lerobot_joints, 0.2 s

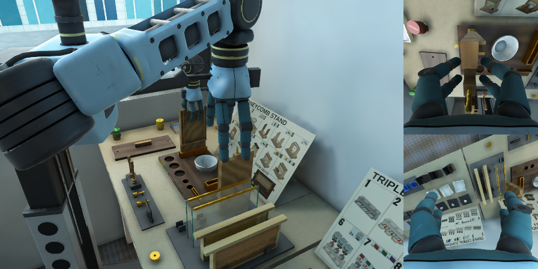R joints 158 72 -132 113 -64 105 127, 375 -336 467, 0 0 -100, 0 100 0, 112, tips 19 -66 131, 19 66 131, -19 66 131, -19 -66 131. L joints 88 75 -101 122 -98 80 -24, 388 297 214, -1 2 -100, 31 -95 -2, 33, tips 19 25 131, 19 -25 131, -19 -25 131, -19 25 131. Torso joints 799. Base. Camera 261 -783 717, 13 87 -48, 99 -15 0
{"right_j1.pos": 158.2, "right_j2.pos": 72.3, "right_j3.pos": -132.2, "right_j4.pos": 113.1, "right_j5.pos": -64.2, "right_j6.pos": 105.2, "right_j7.pos": 127.0, "right_grip.pos": 100, "right_thumb_x.pos": 18.6, "right_thumb_y.pos": -65.8, "right_thumb_z.pos": 131.2, "right_index_x.pos": 18.6, "right_index_y.pos": 65.7, "right_index_z.pos": 131.2, "right_middle_x.pos": -18.6, "right_middle_y.pos": 65.7, "right_middle_z.pos": 131.2, "right_ring_x.pos": -18.6, "right_ring_y.pos": -65.7, "right_ring_z.pos": 131.2, "left_j1.pos": 87.7, "left_j2.pos": 75.4, "left_j3.pos": -101.4, "left_j4.pos": 122.0, "left_j5.pos": -98.1, "left_j6.pos": 79.7, "left_j7.pos": -24.4, "left_grip.pos": 30, "left_thumb_x.pos": 18.8, "left_thumb_y.pos": 24.5, "left_thumb_z.pos": 131.0, "left_index_x.pos": 18.6, "left_index_y.pos": -24.8, "left_index_z.pos": 130.9, "left_middle_x.pos": -18.6, "left_middle_y.pos": -24.6, "left_middle_z.pos": 130.5, "left_ring_x.pos": -18.6, "left_ring_y.pos": 24.7, "left_ring_z.pos": 130.7, "t1.pos": 799.5, "forward.pos": 0.0, "left.pos": 0.0, "turn_left.pos": 0.0}

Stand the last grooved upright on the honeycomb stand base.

{"right_j1.pos": 158.2, "right_j2.pos": 72.3, "right_j3.pos": -132.2, "right_j4.pos": 113.1, "right_j5.pos": -64.2, "right_j6.pos": 105.2, "right_j7.pos": 127.0, "right_grip.pos": 100, "right_thumb_x.pos": 18.6, "right_thumb_y.pos": -65.8, "right_thumb_z.pos": 131.2, "right_index_x.pos": 18.6, "right_index_y.pos": 65.7, "right_index_z.pos": 131.2, "right_middle_x.pos": -18.6, "right_middle_y.pos": 65.7, "right_middle_z.pos": 131.2, "right_ring_x.pos": -18.6, "right_ring_y.pos": -65.7, "right_ring_z.pos": 131.2, "left_j1.pos": 88.3, "left_j2.pos": 75.6, "left_j3.pos": -100.9, "left_j4.pos": 122.3, "left_j5.pos": -97.4, "left_j6.pos": 80.6, "left_j7.pos": -24.5, "left_grip.pos": 30, "left_thumb_x.pos": 18.8, "left_thumb_y.pos": 24.8, "left_thumb_z.pos": 131.1, "left_index_x.pos": 18.6, "left_index_y.pos": -25.5, "left_index_z.pos": 130.8, "left_middle_x.pos": -18.6, "left_middle_y.pos": -25.6, "left_middle_z.pos": 130.5, "left_ring_x.pos": -18.6, "left_ring_y.pos": 24.8, "left_ring_z.pos": 130.7, "t1.pos": 799.5, "forward.pos": 0.0, "left.pos": 0.0, "turn_left.pos": 0.0}
